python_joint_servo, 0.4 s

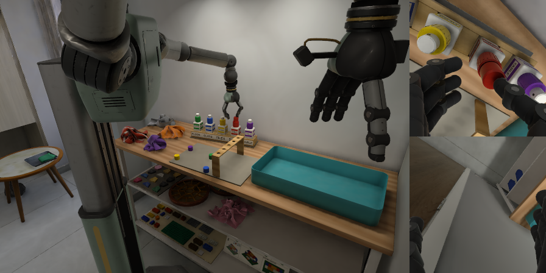R joints -27 141 25 98 -69 42 40, 514 -388 510, 0 0 -100, 0 100 0, 126, tips 0 -75 145, 23 74 147, 0 74 147, -23 74 147. L joints 48 77 -61 69 -73 -3 -103, 435 639 182, 5 0 -100, 100 -3 5, 37, tips 0 28 144, 23 -26 147, 0 -27 146, -23 -27 147. Torso joints 926. Base. Camera 289 -753 670, -2 91 -41, 100 0 -5
right.servo_j([-0.467, 2.467, 0.434, 1.713, -1.198, 0.729, 0.699])
right.gripper.move(0.126)
right.move_thumb(0.000, -0.075, 0.145)
right.move_index(0.023, 0.074, 0.147)
right.move_middle(0.000, 0.074, 0.147)
right.move_ring(-0.023, 0.074, 0.147)
left.servo_j([0.835, 1.343, -1.057, 1.199, -1.275, -0.056, -1.797])
left.gripper.move(0.037)
left.move_thumb(0.000, 0.028, 0.144)
left.move_index(0.023, -0.026, 0.147)
left.move_middle(0.000, -0.027, 0.146)
left.move_ring(-0.023, -0.027, 0.147)
torso.move(0.926)
base.move(0.000, 0.000, 0.000)

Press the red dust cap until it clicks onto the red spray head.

right.servo_j([-0.462, 2.467, 0.434, 1.714, -1.202, 0.732, 0.698])
left.servo_j([0.872, 1.325, -1.061, 1.174, -1.352, -0.074, -1.807])
left.gripper.move(0.038)
left.move_thumb(0.000, 0.028, 0.147)
left.move_index(0.023, -0.026, 0.146)
torso.move(0.925)
